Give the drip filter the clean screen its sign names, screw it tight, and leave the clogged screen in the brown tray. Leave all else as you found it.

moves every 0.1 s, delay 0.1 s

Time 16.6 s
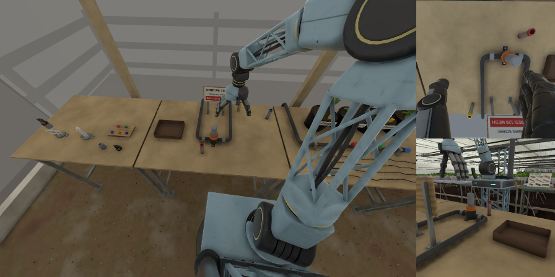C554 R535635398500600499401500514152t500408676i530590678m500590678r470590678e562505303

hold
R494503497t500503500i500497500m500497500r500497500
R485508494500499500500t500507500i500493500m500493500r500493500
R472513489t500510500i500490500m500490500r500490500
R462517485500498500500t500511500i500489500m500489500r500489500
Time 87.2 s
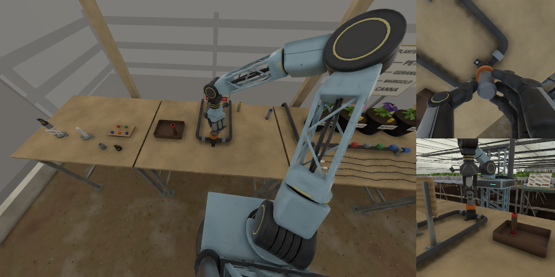C554 R508664392502600497554496416032t500473675i530519677m500529679r470519677e584530335

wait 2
Rt500504499m500493498
Rt500500499m500499500
Rt500499500i500501500m500501500r500501500
hold
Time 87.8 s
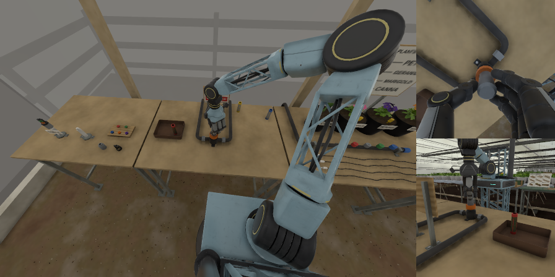C554 R508664392502600497554496416034t500472675i530519677m500530679r470519677e584530335

Rt500499500i500502500m500501500r500502500
Rt500499500i500502500m500501500r500502500
Rt500495500i500506500m500505499r500506500
Rt500491500i500512501m500507499r500512501
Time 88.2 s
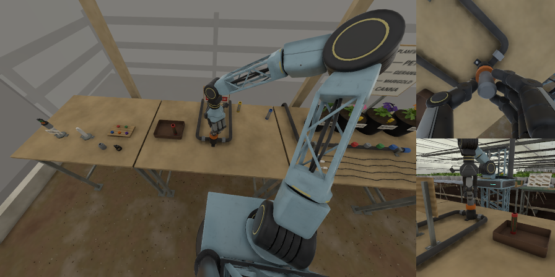C554 R508664392502600497554496416037t500471676i530521677m500531679r470520677e584530335

Rt500489500i500515501m500509499r500516501
Rt500488500i500516501m500510500r500516501
Rt500487500i500515501m500510500r500515501
Ri500511500m500508500r500511500
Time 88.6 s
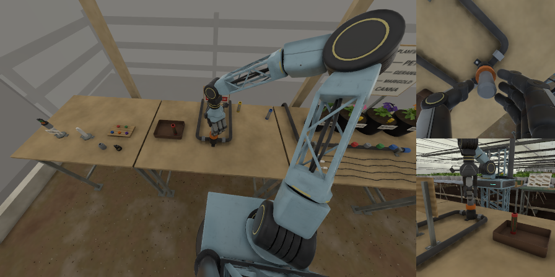C554 R508664392502600497554496416058t500460676i530537678m500541678r470537678e584530335

Ri500507500m500504500r500507500
Rm500501500
hold
hold
R500502500
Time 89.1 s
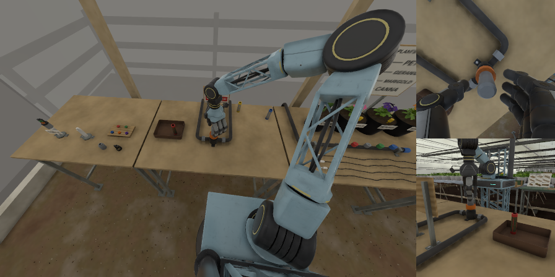C554 R508664392502600497554496416071t500452676i530546678m500547678r470545678e584530335

R500506499500500501500
R500509499501500501500
R501509498502500501500
R500509498
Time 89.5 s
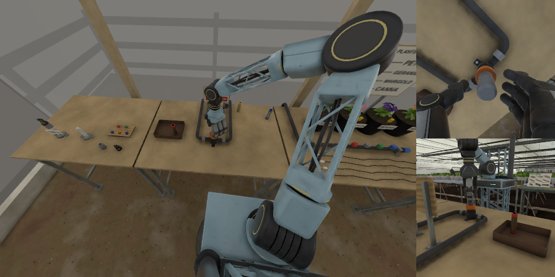C554 R508666391502600498554497416071t500452676i530546678m500547678r470546678e584531336

R500510499501500501500
R501513499
R501514499
R500514499
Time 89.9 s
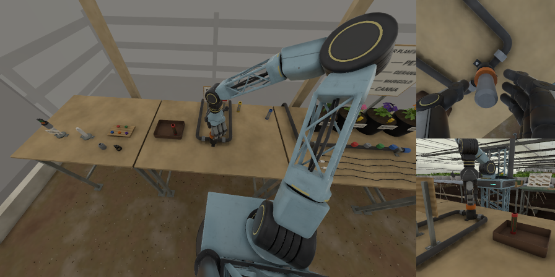C554 R508671391501600499554499416071t500452676i530546678m500547678r470546678e584533338

R500514500
R500514501
R500514500
R500510500
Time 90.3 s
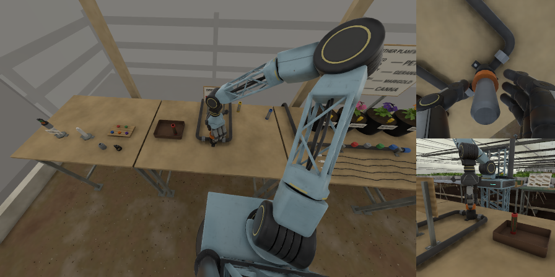C554 R508677391501600499554499416071t500452676i530546678m500547678r470546678e583535341

hold
hold
R500500500
hold
Rt500504500i500497500m500496500r500497500
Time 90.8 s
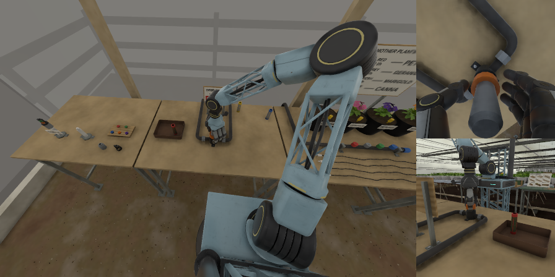C554 R508679391501600499554499416071t500452676i530546678m500547678r470546678e582536342

Rt500507500i500493500m500493500r500493500
Rt500510500i500490500m500490500r500490500
Rt500512500i500488500m500489500r500488500
Rt500512500i500488500m500488500r500488500
